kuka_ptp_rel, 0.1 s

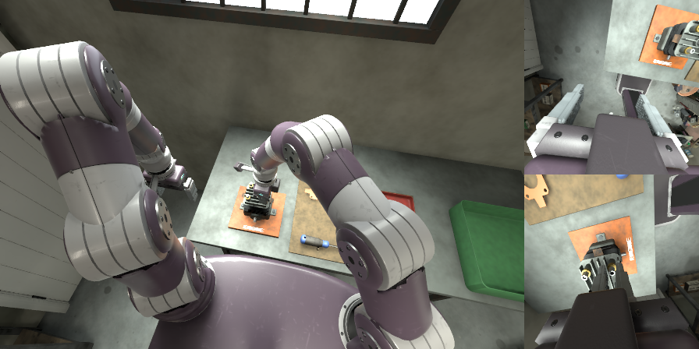R joints -40 43 26 81 0 30 133, 397 89 978, 0 0 -100, -100 5 0, 17. L joints 31 7 27 123 0 23 -31, 298 332 1089, 0 0 -100, 0 -100 0, 94. Torso joints 856. Base. Camera 11 17 1719, 54 11 -84, 21 -98 0

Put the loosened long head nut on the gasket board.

R: PTP_REL {A1 -0.04, A2 0.12, A3 -0.08, A4 -0.14, A5 -0.03, A6 0.18, A7 -1.82}
R: GRIP(0.0)
